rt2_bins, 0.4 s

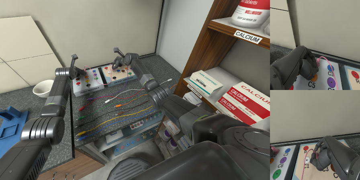R 737 -114 68, 22 65 -73, 95 -30 2, 2, tips 20 34 107, 19 56 106, 7 45 62, -10 42 57, -22 41 51. L 766 91 55, 38 -57 -73, -84 -55 0, 0, tips 18 -40 103, 20 -51 104, 7 -45 63, -10 -42 57, -22 -41 51. Base. Camera 66 -28 538, 62 -25 -74, -37 -93 0

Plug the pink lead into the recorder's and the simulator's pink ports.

0 128 128 128 128 128 128 255 128 128 128 128 128 128 128 128 128 128 128 128 128 128 128 128 128 128 128 128 128 255 125 141 141 124 115 141 128 128 136 128 130 136 128 129 135 128 128 128
